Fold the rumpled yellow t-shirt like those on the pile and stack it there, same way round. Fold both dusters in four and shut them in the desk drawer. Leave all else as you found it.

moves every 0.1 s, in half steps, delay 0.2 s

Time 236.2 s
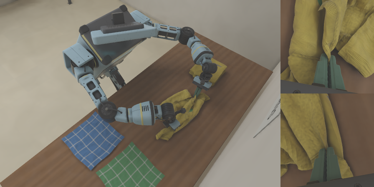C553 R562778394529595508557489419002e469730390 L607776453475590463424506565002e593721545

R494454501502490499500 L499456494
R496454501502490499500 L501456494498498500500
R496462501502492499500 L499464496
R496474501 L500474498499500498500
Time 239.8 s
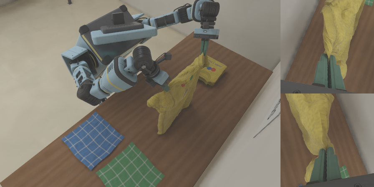C553 R539678387553585503559466426002e454685387 L590677444498582443420532550002e582676537

hold
hold
hold
hold
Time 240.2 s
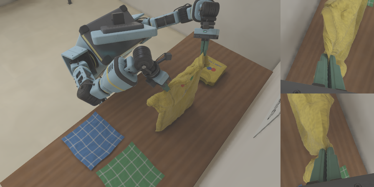C553 R539678387553585503559466426002e454685387 L590677444498582443420533550002e583676538

hold
hold
hold
hold
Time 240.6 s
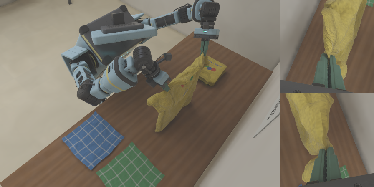C553 R539678387553585503559466426002e454685387 L590677444498582443420533550002e583676538

hold
B498500500
B492501500
B483502500
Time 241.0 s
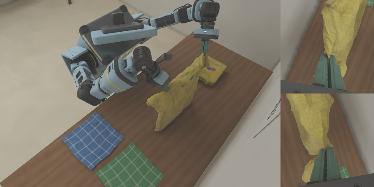C553 R539678387552585503559467426002e454685387 L590677444498582443420533550002e582676538

B474502500
B465503500
B457504500
R498498501 B449505500
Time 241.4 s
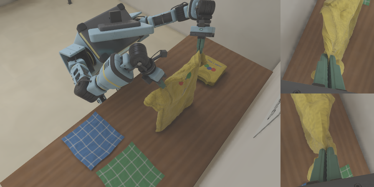C553 R530679396552585503559467426002e447685395 L582677453498582443420533550002e575676546

B444505500
B439505501
B436506501
B433506500
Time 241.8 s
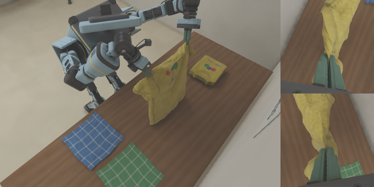C553 R515678413552585503559466426002e431685413 L567677470498582443420533550002e559676564

B433506500
B433506500
L500500500 B435506500
B438506500
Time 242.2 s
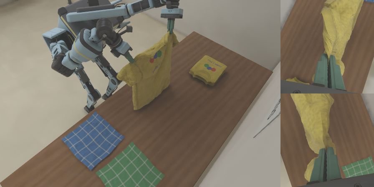C553 R493678438553585503559466426002e411685435 L544677495498582443420533550002e539676586

B442506500
B447505500
B454504500
B462503501
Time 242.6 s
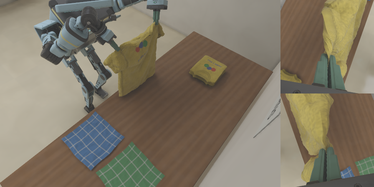C553 R477678455553585503559466426002e393685454 L529677512498582443420533550002e521677606

B470503500
B479502500
B488501500
hold
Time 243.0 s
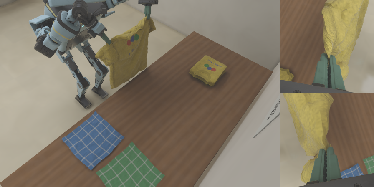C553 R468678466553585503559466426002e384685465 L519677523498582442420533550002e512677616

hold
hold
hold
hold
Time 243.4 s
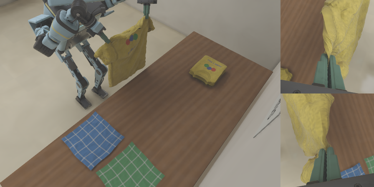C553 R468679465552585503559467426002e383685465 L519677523498582443420533550002e511677617

hold
hold
hold
hold
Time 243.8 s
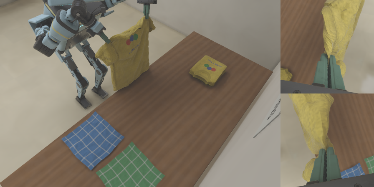C553 R468678466553585503559466426002e383685465 L519677523498582443420533550002e511676617

hold
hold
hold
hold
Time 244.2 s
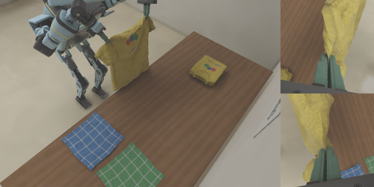C553 R468678466553585503559466426002e383685465 L519677523498582443420533550002e511676617

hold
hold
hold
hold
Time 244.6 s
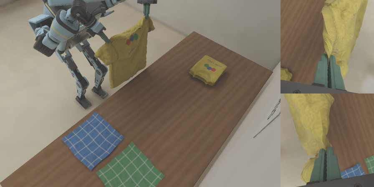C553 R468678466553585503559466426002e383685465 L519677523498582443420533550002e511676617

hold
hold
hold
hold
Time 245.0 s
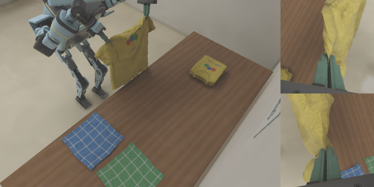C553 R468678466553585503559466426002e383685465 L519677523498582443420533550002e511676617

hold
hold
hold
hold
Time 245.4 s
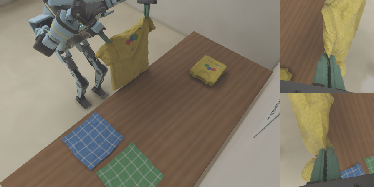C553 R468678466553585503559466426002e383685465 L519677523498582443420533550002e511676617

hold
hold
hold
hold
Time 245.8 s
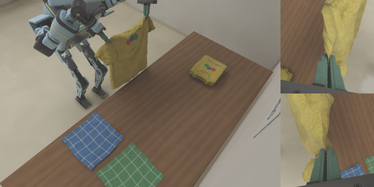C553 R468678466553585503559466426002e383685465 L519677523498582443420533550002e511676617

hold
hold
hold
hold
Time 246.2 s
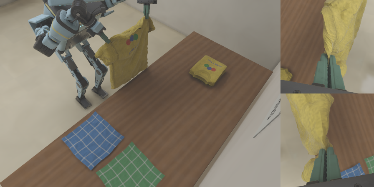C553 R468678466553585503559466426002e383685465 L519677523498582443420533550002e511676617

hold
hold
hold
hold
